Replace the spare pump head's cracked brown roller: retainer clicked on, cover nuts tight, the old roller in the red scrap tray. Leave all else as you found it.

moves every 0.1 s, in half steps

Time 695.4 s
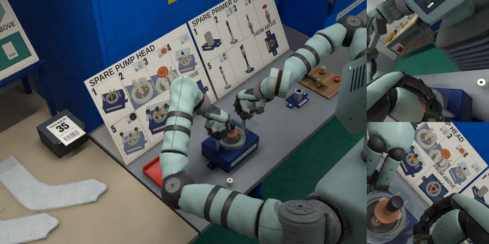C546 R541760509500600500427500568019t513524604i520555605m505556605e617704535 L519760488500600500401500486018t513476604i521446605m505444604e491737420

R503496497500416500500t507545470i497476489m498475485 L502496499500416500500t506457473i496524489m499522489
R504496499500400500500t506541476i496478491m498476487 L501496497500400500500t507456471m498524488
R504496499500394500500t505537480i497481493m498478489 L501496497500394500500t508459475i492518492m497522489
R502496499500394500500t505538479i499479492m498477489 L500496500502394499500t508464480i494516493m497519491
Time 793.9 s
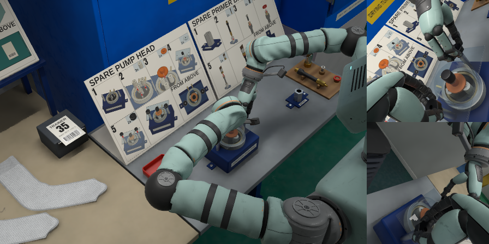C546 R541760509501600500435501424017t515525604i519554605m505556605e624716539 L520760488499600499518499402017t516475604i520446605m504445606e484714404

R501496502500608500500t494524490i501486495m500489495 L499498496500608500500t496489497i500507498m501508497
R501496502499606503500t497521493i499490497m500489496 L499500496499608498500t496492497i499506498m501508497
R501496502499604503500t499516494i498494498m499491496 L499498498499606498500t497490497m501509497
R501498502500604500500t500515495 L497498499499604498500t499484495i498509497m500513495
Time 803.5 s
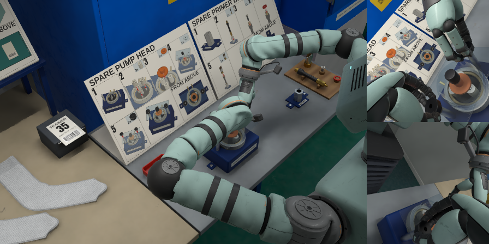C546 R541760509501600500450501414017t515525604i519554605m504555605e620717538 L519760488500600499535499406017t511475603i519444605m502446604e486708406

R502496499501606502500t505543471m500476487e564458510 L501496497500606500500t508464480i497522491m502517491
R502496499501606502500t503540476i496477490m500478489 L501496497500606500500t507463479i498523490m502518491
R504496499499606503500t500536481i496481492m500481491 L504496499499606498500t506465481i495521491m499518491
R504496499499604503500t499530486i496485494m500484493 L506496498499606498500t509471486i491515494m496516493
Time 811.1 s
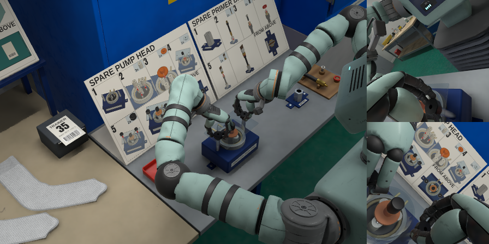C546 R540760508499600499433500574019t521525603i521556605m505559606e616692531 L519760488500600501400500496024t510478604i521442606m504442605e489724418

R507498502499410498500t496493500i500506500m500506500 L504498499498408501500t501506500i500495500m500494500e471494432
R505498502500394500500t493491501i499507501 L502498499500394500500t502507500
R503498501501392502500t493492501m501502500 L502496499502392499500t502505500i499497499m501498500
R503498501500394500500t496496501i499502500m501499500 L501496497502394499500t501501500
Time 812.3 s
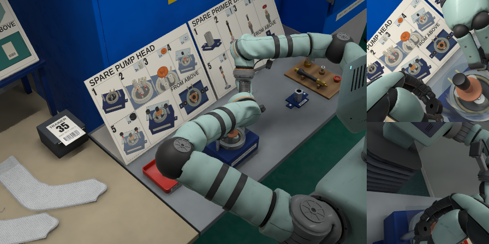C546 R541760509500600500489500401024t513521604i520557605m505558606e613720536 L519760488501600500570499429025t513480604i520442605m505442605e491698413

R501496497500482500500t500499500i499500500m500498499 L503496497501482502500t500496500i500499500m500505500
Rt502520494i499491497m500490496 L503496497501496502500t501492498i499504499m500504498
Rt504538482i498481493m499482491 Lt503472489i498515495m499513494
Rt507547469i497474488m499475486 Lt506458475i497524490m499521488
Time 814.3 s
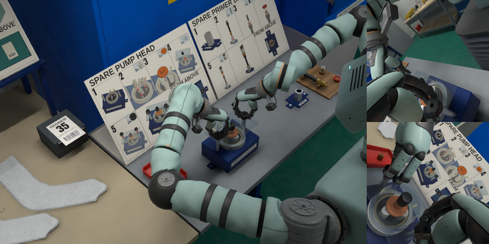C546 R540760508500600498417501555019t513524604i520554605m506557606e624695534 L519760488500600500404500470017t508475604i523445605m506444605e486722410

R505496502503586501500t500499500i500501500m500501500 L506496493500588500500t504501500i498497500m498500500
R504496500502542499500t499498500i500501500m500501500 L505498496500542500500t504502500i499497500m499499500
R504498499501488497500t499498500i500502500m500502500 L505498496499488503500t502501500i499497500m500498500
R504498500502436499500t499498500i500502500m500502500 L505498496499434503500t502502500i499497500m500497500e477494453
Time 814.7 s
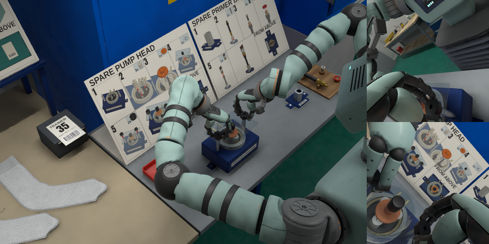C546 R540760508500600499425501567024t513521604i521557606m506559606e617691530 L519760488500600501401500485025t510479604i521441605m505443605e489723417

R504498500502404499500t500495500i499506500m500505500 L504498499498402501500t502505500i499496500m500494500
R504498499500392500500m500503499 L501496497500394500500t503505500m500496500
R502498499498392501500t500497500i499503500 L501496497502392499500t501503500
R501496502499394503500 L501498497502394499500
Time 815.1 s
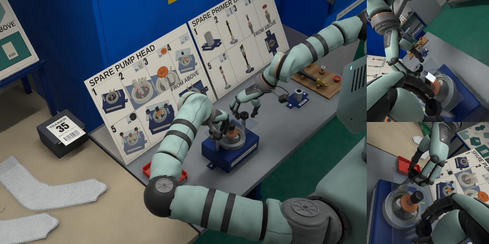C546 R541761508502600500400502493033t513517604i520562606m506562605e630701537 L519761488499600499443499418033t513483604i520438605m505438605e483718402

R499496503499394503500 L501496497501396497500m501500500
R499496503499394503500 L502496499501396497500
R500498500499392503500 L504496499502392499500
R501498497498390501500 L504496499503390501500
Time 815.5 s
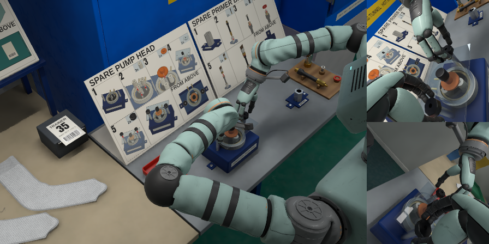C546 R541761509500600501437501423033t513517604i520562606m506562605e627713540 L519761488501600499520499402033t513484604i520438605m506438605e485706400

R501496497498394501500t500505500i500495500m500496500 L502496499503396501500t500496500i500504500m500505500
R499496496498402501500i500494500m500490500 L502494499503404501500t500490500i500505500
R499496496498424501500t500505500i500494500m500495500 L501494497501424502500t500496500i500505500m500505500
R500496496500462500500t499504500i500494500m500501500 L501496497499462503500t500496500i500505500m499500500
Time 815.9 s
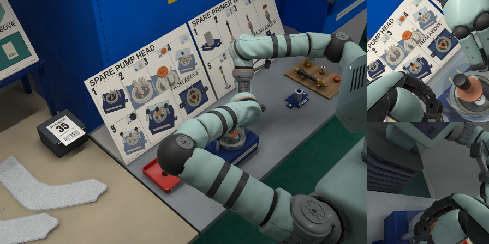C546 R541760509500600499495499400023t513521605i520557606m506557606e612719536 L519760488501600500574500432023t512479604i520443605m506443606e492696413

Rt500504499i500497499m499497499 Lt500502500i500505500m500499500
R504496499500500500500t502524492i498488496m499487495e497510499 Lt502484496i499507498m499508497
R502498499500516500500t504533485i498484494m499482493e506514504 L501496497500514500500t505466485i497516494m499518492
R501498497500550500500t504533484i498484493m499483492 L501498497500548500500t505464482i497518493m499518492
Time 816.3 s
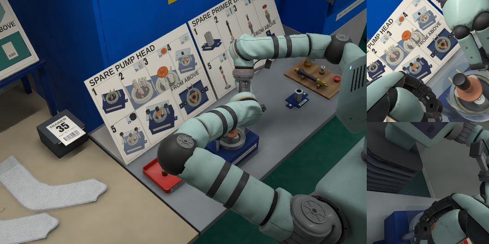C546 R541761509500600500486500401018t514524604i520554605m505556605e612720536 L519760488500600500568500426019t512476604i520444605m504445605e492696413

R501496497500578500500t504536481i497482492m499481491 L502498499500580500500t505464482i497519493m500517492
R501496497500596500500t505538478i496481492m499479490 L502496499500596500500t505463481i498521492m500518492e465548436
R501496497500606500500t505540476i496480491m500478489 L503498497500606500500t507461478i497522491m500520491
R502496499501606502500t504539477m499480490 L503498497500608500500m500520490
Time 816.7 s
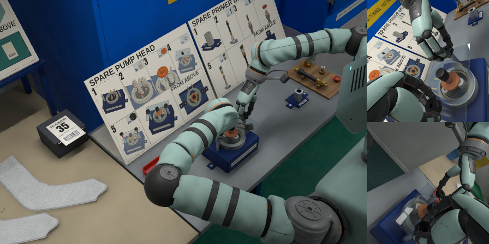C546 R541761508501600500422501438016t518526604i514555605m502554604e627716540 L519760488499600499499499400018t511475604i518444605m503445605e485706400

R503496501501606502500t501536480i500480492m501482491 L502498499500606500500t507464480i497521492m501519491
R503496501498606501500t497533482m503484492 L502498499500606500500t505468483i501520492m502517492
R504496499498606501500t495532482i503478491 L502498499500608500500t503469485i500520493m503514493
R504496499500608500500t494531484i501480492m500485492 L504498499500610500500t502472488i498518494m502513494
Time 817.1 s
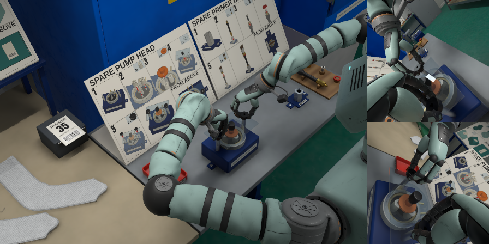C546 R541761509500600499401501515017t519526603i516556605m505554605e631704538 L519760488499600500426500433018t513475604i520444605m505445605e483717402

R504496499502608499500t496520492i501487496m500490496 L505498496500610500500t501482494i498510497m500509497
R504496499502608499500t500504499i501498500m500498500e422448464 L507498495498608501500t501497499i500502499m499503499
R504496500502590499500t502500500i499501500m499500500 L506498498499590503500t502500500i500499500m499500500
R504496500504546499500t502500500i499502500m500501500 L506498498501546502500t502500500i500498500m499499500
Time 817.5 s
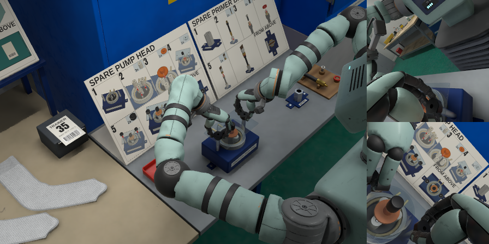C546 R540761509499600498431501573020t519523604i517557605m505556605e617694532 L519760488501600501400501494021t512478604i520443605m504445605e489722417

R504496499504494499500t501500500i499502500m500501500 L505498496499494503500t501500500i500497501m499498500
R504498499502440499500t501499500i499502500m500502500 L503498497499440503500t500500499i500497500m499497500
R504498499500406500500t498493500i500506500m500506500 L501498497499404503500t501505499i500494500m500494500
R504496499500394500500t496493500i502507500m501507500 L501496497500392500500t501506500i500497500m501495500e475472424
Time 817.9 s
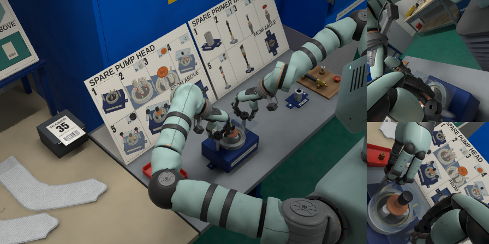C546 R541761508501600499406501535029t519520604i517562605m505561605e625699536 L519761488499600499414499449030t513481604i520438606m503440605e485721409

R502496499500390500500t495495500i503505500m501506499 L501496497502392499500t500504500m502497500
R501498502501390502500t495498500i502500500m501501500 L501498497502392499500m502499500
R501498502499392503500i502497500m500499500 L501498497502392499500
R499498503498392501500i501497500 L502496499502392499500
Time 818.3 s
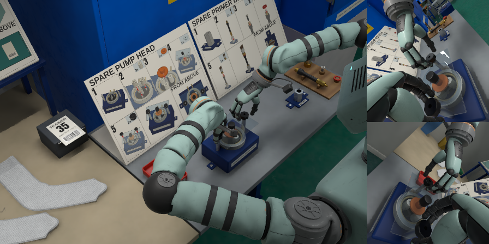C546 R541760509501600501411501455034t514516604i520563605m506563605e632709540 L519761487500600499479499402034t513484604i520438606m505438605e484709398

R500498500498392501500m500499500 L502496499503392501500t500499501
R501496497498392501500 L502496499501392502500
R501496497498394501500t499503500i500496500m500496500 L500494500503396501500t500496501i500506500m500505500
R501498497498402501500t499509500i500495500m500491500 L500494500503404503500t500494500
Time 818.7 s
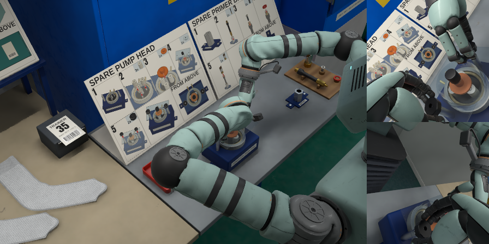C546 R541760509500600500471500404030t513518604i520560605m505560605e619719538 L519761488501600500555499417029t513482605i521441606m505441605e489699407

R500498496500424500500t500509500i500495500m500495500 L502494499501424504500t500494500i499507500m500505500
R500496496500460500500t500503500i500495500m500495500 L501494497501460504500t500494500i499502500m500501500
Rt500503499m500497499 L501494497501488502500t500494499i499505499m500503499
Rt501523491i499489496m499488495 Lt503474490i498515495m500512495
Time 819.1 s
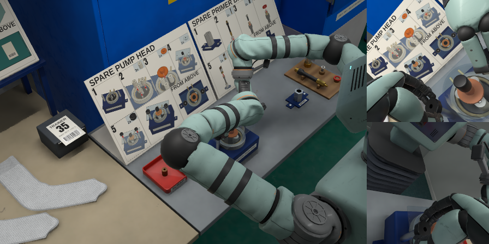C546 R541760509500600499497499400021t513522604i520555606m505556605e611720535 L519761488500600500575500434022t512477605i520444606m505443605e494693415

Rt505540478i497480491m499480489 L501496497t506460477i497524490m499521490
Rt506545471i497478490m499477487 Lt506459475i497524489m499520489
Rt505542474i497480491m498478488 Lt506461478i495524490m499520490
Rt503536481i499484494m498481491 L501494497501502502500t506464481i496523491m500518492
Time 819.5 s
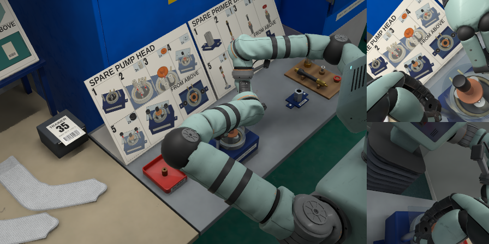C546 R541761509500600499497499400017t514525604i519554604m505556605e611720535 L520761488500600500575500434018t512475604i518444606m501446604e494693415

R499496496500504500500 L499494496500506500500t506466482m502517492
R500496496502532499500t502529487i498488496m499484493e523492508 L501496497500532500500t504468485i497520493m503513494
R500496496502566499500t501529487m500485494 L502496499500566500500t503475489i491510496m501512495
R501496497500590500500t501527488i498489496m501486494 L502496499500590500500t504482494i492506498m500509497
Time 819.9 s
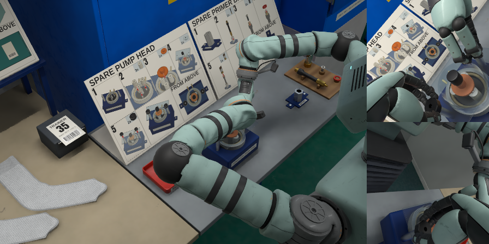C546 R541761509500600500471500404018t514524604i520554605m504555605e617719537 L520761488500600500555500417016t511475604i524448605m504444605e490698409

R501496497498602501500t500524491i498491497m501488495 L499496498500602500500t505488496i495506498m501507498
R500496500500606500500t500525489i498490496m500487494 L499496496500606500500t504491498i497506498m501505498
R502496499500606500500t501528488i498489496m499486494 L499498498500606500500t502492498i497506498
R502496499501606502500i498488496e522434491 L500498500499606498500t501490497i497508497m501507497
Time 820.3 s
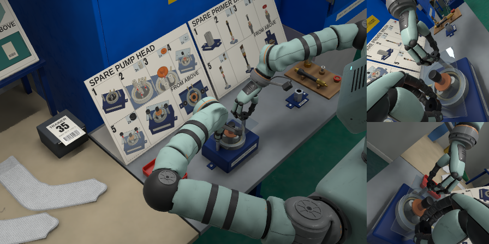C546 R541761508501600500407501464018t513525604i520554605m505556605e631711540 L519761488499600499469499405019t514476604i522445606m504444605e484708399

R503496501501604502500t503531485i498486495m499483492 L500498500499604498500t501483494i497512496m501510496
R503496501500604500500t503532484m499482491 L502496499501604497500t502474490i496516495m501513495
R501496502500606500500t503529487m499483492 L502496499499608498500t502471488i496517494m501515494
R503496501500608500500t501514495i499494498m500492497 L504496499500608500500t501487496i498508498m501507498
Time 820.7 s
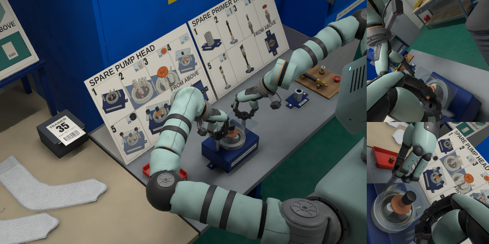C546 R541761508500600499409501542018t513525604i521554605m505556605e627699536 L519761488500600500410500457017t514475604i521445606m504444605e485719407

R503496501500606500500t499500500i500501500m500500501 L506496498500606500500t500501500i500500499m500500499
R503496501503574501500t499499500m500501500 L506496500500574500500t501502500i500499500m500499500
R504496500t499499500i499502500m500502500 Lt501502500i500498500m500498500
R506496498500472500500t500500499i499502500m500503500 L506496498499472503500t500502500i500497500m500498500
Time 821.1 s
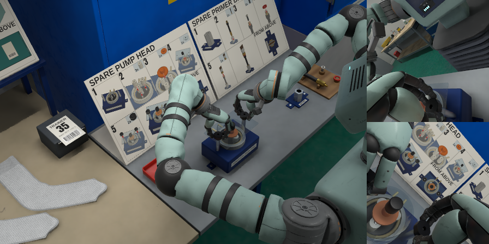C546 R540761509500600500433500574024t512522604i520557605m506558605e615691530 L519760488500600501400500495023t514479605i522444606m504442606e489721418

R504498499499422498500t500498499i500504500m500504500e561542536 L504498499499422503500t500503500i500496500m500496500e476488443
R504498499500396500500t500494500i500506500m500505500 L504498499500398500500t499505500i499494500m501496500
R504496499499390503500t500493501i500506500m500502500 L501496497500392500500t499505500
R503496501499392503500t500496501i500502500 L501496497502394499500t499503500i499498500m501499500
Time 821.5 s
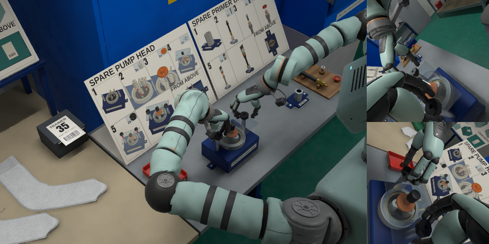C546 R541761508501600500401501517033t512517604i520562605m506563605e629700537 L519761488499600499425498434032t514483605i521438606m504438606e484717404

R499496503499396503500t500499501 L501496497504396499500t499501500i499500500
R498496501499396503500 L501498497501396497500m501500500
R497496499499394503500 L502498499501394497500
R500496500496392501500t500501500 L504496499502392499500
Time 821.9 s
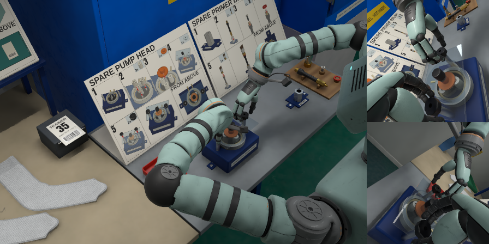C546 R541761509501600501426501433034t512516605i520562605m506562605e629711540 L519761488500600499506499400033t513484605i520438606m505438605e485704399

R500496500496390501500t500501500m500499500 L504494499503392501500t500499500i500502500m500501500
R499496498499396503500t500506500i500495501m500494500 L502494499501398502500t500494500i500506500m500506500
R500498496498408501500i500490501 L500496500501406502500
R500496496498436501500t500506500i500495500m500494500 L501496497501434502500t500495500i500506500m500506500
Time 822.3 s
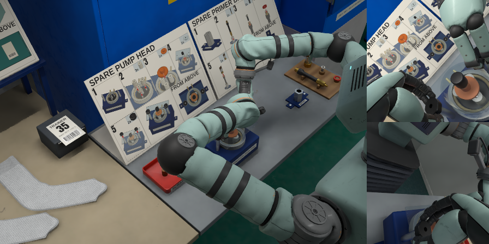C546 R541761509500600500485500401026t513520605i520558606m506558606e614719536 L519761488501600500567499425025t513480605i520442606m505442606e492694412

R499496498501474502500t500505500i500495500m500500499 Lt500495500i500501500m500501500
Rt501511497i499492498m499494498 Lt500495500
R501496497500502500500t503529487i497482494m499484493 Lt502480493i498512496m499512495
R501496497500524500500t506543474i496475488m499476488e517494506 L501496497501524502500t505464481i496523491m499522489
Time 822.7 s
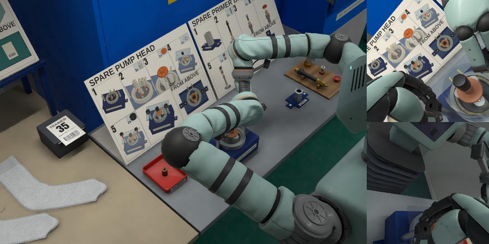C546 R541761509500600499493499400018t513524604i520553606m505556605e611719535 L520761488500600500573500431019t513475604i520444605m505442606e495692414

R501496497500560500500t504536481i496480491m499481491 L499496498501560502500t506459474i496527488m499526486e467532455
R500496496500586500500t503529487i498483493m500485493 L501496497500586500500t505461477i497524490m498523488
R499496498500600500500t502530486i499482493m502485493 L500496496500600500500i498525489m498523488
R498496501500608500500 L499496496500606500500t503464479i498524490m500522489
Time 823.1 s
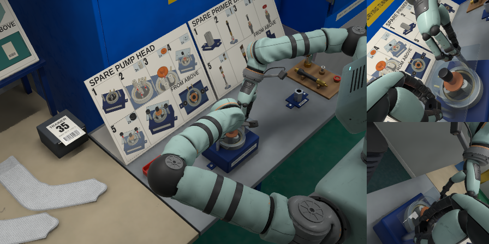C546 R541761509501600500433501426018t512524604i520553605m506556605e624716539 L519761488499600499514499401017t515474604i519444605m504444605e487701403

R500496500500610500500t503527488i498485494m500486494e549436498 L499496498500608500500t501467483i499521492m499520491
R501496502501608502500t504523491i498488495m498488495 L499496498500606500500t499472487i497518494m502517493
R499496503499604503500t506519493i498490497m498489496 L496496501501604497500t497478490i495510496m505514494
R500496504498604501500t509516495i497493498m498489497 L497496503499604498500t495486494i496508497m505512495
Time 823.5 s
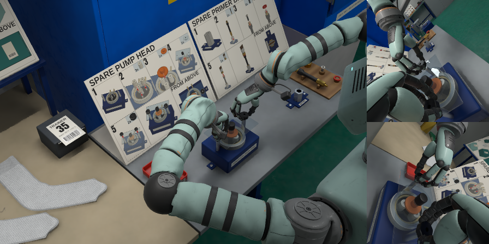C546 R541761508501600499400501497017t505525603i521551605m506559605e631702538 L519761487499600500438499422015t516473603i522447605m503443606e484711400

R500496506500608500500t511516495i498493498m499487495 L499496503499606498500t495490497i497506498m503510496
R500496506503610501500t513517495i497492497m499485495 L500496504499608498500t494492497i497506498m502509496
R503496507503610501500t514518494i497491497m499484494 L501496504500608500500t496490497m502511496
R504494509503588501500t516520493 L504496505500584500500t497486495i497507498m501514495
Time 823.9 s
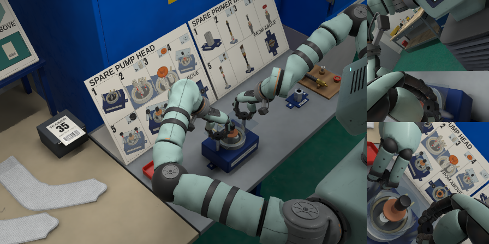C546 R540761507500600499428501569015t510526603i521548604m506559606e619692531 L519761487501600501400501490017t512474604i521448605m505442606e488720414

R507494512503544501500t510519493m498482493 L505496507498538501500t500479492i497510497m500518493
Rt502519492i498495497m498485494 L507496506499510503500t501474489i497513495m500521491
Rt497513494i498497498m499487495 Lt501474488i497514494m500522490
Rt497511496i499498499m499488496
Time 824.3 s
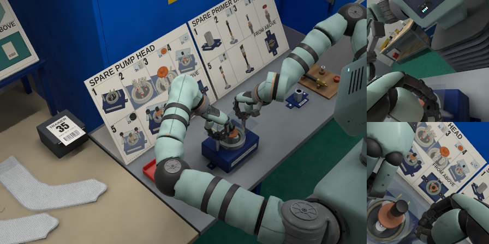C546 R539761507499600499436500577007t518532602i520545603m506558606e614689528 L518761487501600501400501501015t513473604i521449605m507442606e490720419

Rt499505498i499499500m499493498 Lt500486495i498507498m499512496
Rt501500500i501500500m499499500 L507494506498498501500t500499500i500499501m499500500
R514494514t501499500i500501500m499500500 L507496506498496501500t500501500i500498500m499499500
R514492514t500499500i500502500m500501500 Lt500501500i499498500m499498500
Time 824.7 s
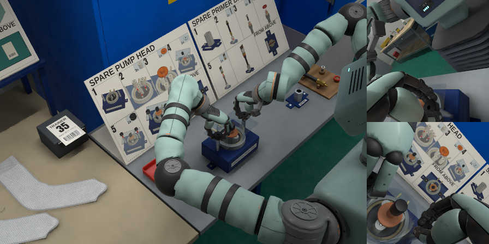C546 R540761507499600499436500577010t519531602i521546604m506561607e615689528 L518761487500600500400500499019t513475604i522448605m506440606e490720419

R511492513t499498500i499503500m500501499 L507496506501474502500t500501500i499497500m499498500
Rt499497500i499503500m500501499 L507496506501430502500t500502500i499497500m500498500e475492447
Rt497488501i499513500m499506498 L506496504498400501500t500507500i499492500m500496500e470480424
Rt493485502i499515500m499506500 L504496500500392500500t499508500i499492500m500499499
